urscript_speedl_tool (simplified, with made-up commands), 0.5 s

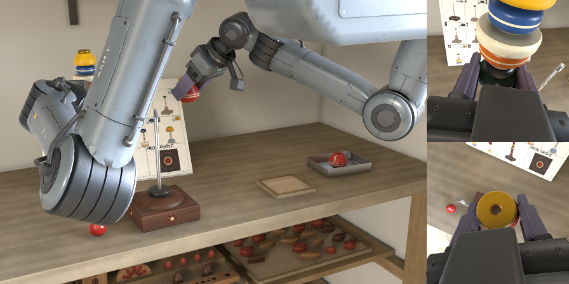R -68 259 1219, -58 71 40, 57 0 82, 55. L -275 264 1114, -3 26 97, 100 0 3, 48. Base. Camera 566, 0 30 95, 100 2 0

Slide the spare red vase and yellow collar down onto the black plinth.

right: speedl(in_tool([0.046, -0.116, 0.047, 0.13, -0.01, -0.14]), a=5)
right: rq_move(133)
left: speedl(in_tool([0.000, 0.000, 0.000, 0.00, 0.00, 0.00]), a=5)
left: rq_move(152)
set_base([0.000, 0.000, 0.000])
